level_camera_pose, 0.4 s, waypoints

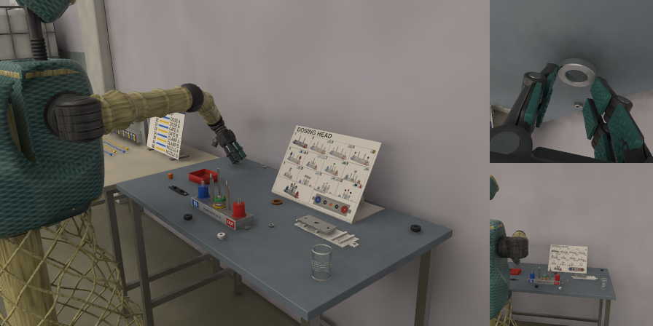R -59 621 2077, 50 78 -36, 58 0 81, 43. Base. Camera 668, -1 30 95, 100 4 0
R485655769550578464558500581043 B500500500

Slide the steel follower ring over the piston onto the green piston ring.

R484647754549578462561501580039
